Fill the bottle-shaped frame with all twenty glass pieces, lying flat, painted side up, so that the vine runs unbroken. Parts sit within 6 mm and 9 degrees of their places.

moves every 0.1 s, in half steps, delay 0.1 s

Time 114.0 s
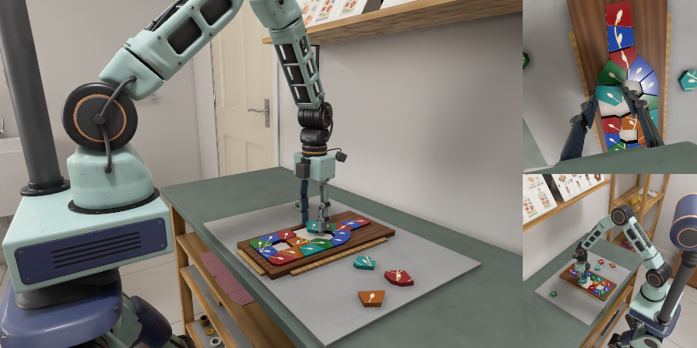C516 R535591454500600500558500419056e497452414

R500506503500500500510
R500500500500500500506
hold
R500500500
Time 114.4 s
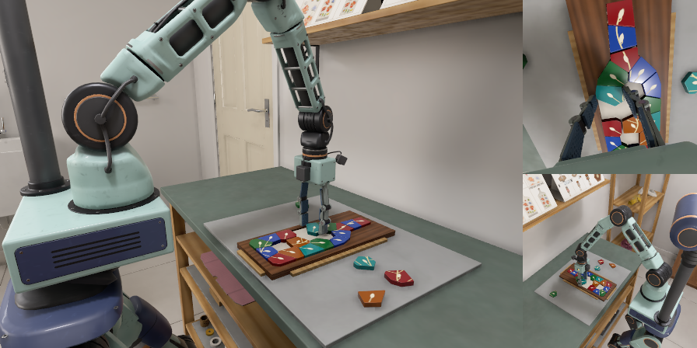C516 R535592454500600500558500418063e498453415

R500498500
R500486500
R500472497500500500481
R503474484500504500500
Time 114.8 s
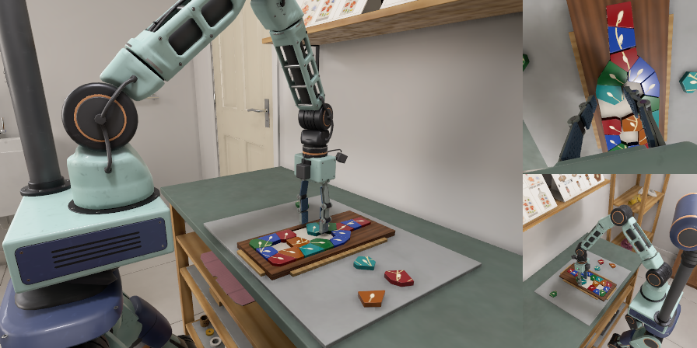C516 R535590454501600500558500419061e497452414

R507482464500510500500
R516490429500518500500
R524490399500526500500
R526494382500530500500
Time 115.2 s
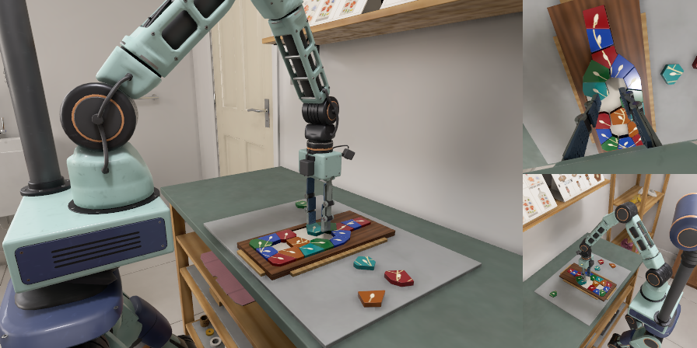C516 R538586443501600500550500413043e495448409

R523498385500530500500
R523500385499528502500
R526502385499528502500
R524504383500530500500
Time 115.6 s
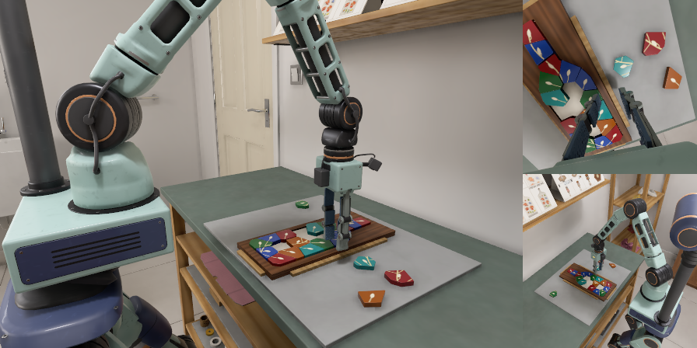C516 R543586418501600500529500404043e495445397

R524506383500530500500
R526508385498528499500
R525512389498528499500e510514445
R518512418500522500500
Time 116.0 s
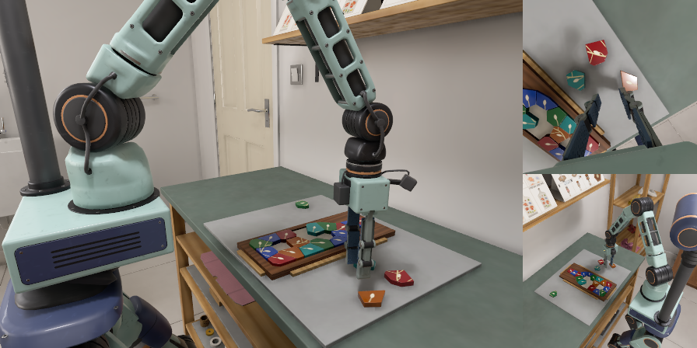C516 R549587392501600500507500400043e497446385

R509512450499514502500
R506508478
hold
hold
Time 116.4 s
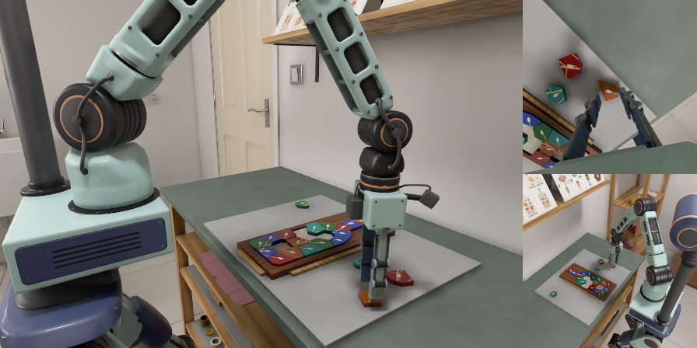C516 R551589382500600500498500400043e499449378

hold
hold
R500512500
R500522500
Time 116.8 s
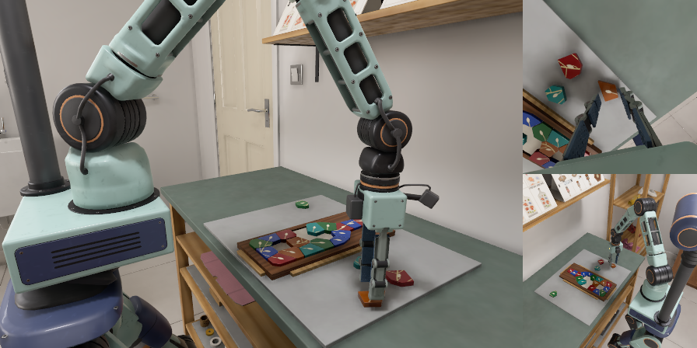C516 R551590382501600500499500400043e499449378

R502524501
R502518501
R500510500
R500504500501500498484
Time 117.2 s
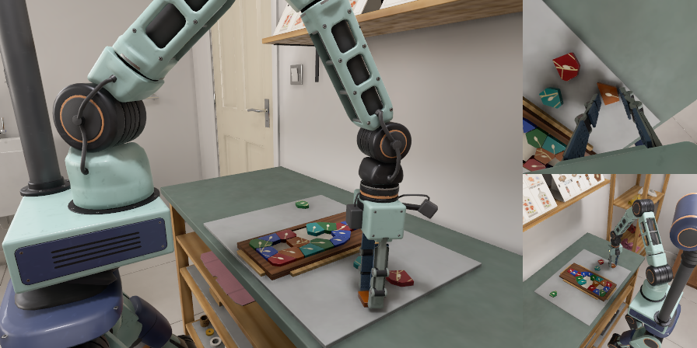C516 R551594382500600500499500400043e501452378

R500502500
R500500500500500500500
R500500500
hold
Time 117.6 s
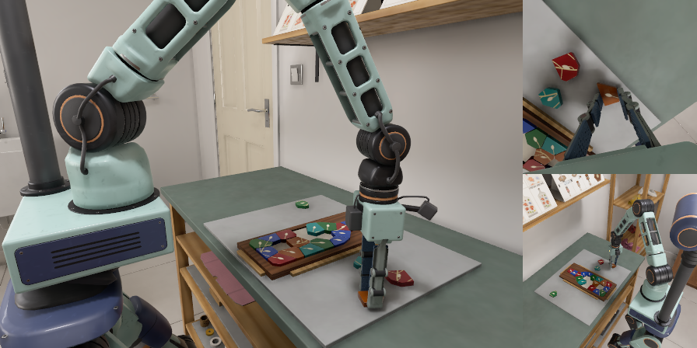C516 R551595382501600500499500400034e502452378

hold
R500498500
R500484500
R497470503
R493472515500498500500
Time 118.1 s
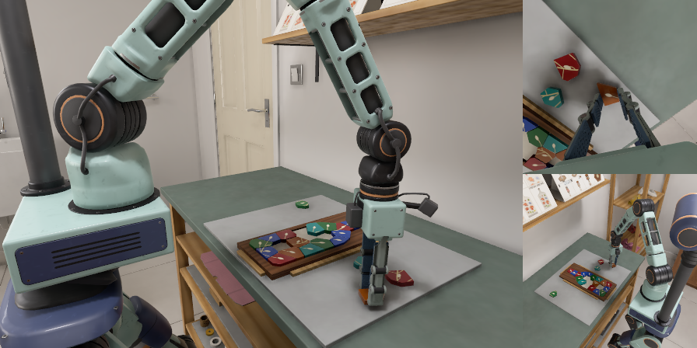C516 R551592382501600500499500400034e501451378

R488480535500492500500
R477486570500486500500
R463486598500482500500
R458488612499478502500
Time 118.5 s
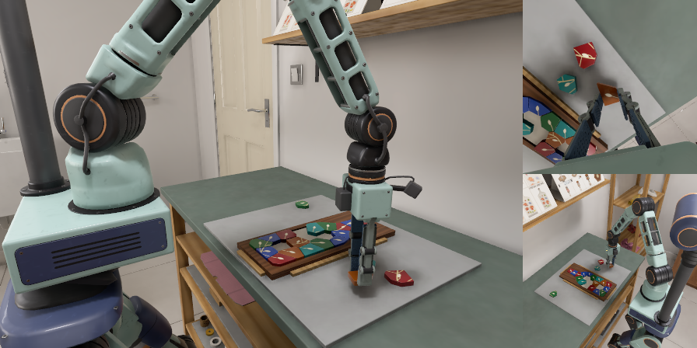C516 R547588393501600500506500400034e497447382

R458492612499478502500
R458496612502478501500
R458496612503478500500
R457496611502478501500
